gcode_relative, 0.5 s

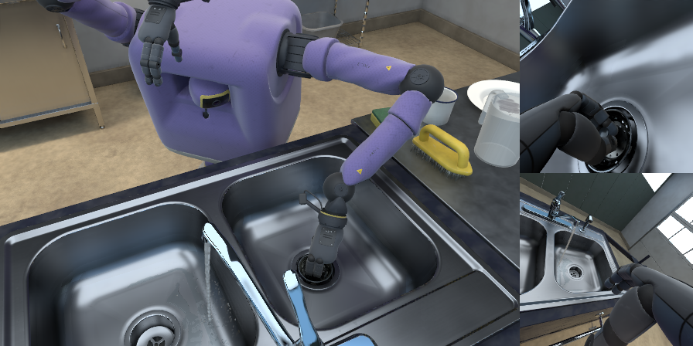R 412 42 635, 0 0 -100, 100 0 0, 83, tips 17 -11 104, 26 92 107, 7 92 107. L 494 418 224, 1 0 -100, -100 -4 -1, 0, tips 17 -34 104, 26 -46 105, 7 -46 105. Camera 1068 487 1027, -70 -26 -67, -34 94 0

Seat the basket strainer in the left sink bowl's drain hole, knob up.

T2 G91 G1 X-0.4 Y-0.2 Z-11.6
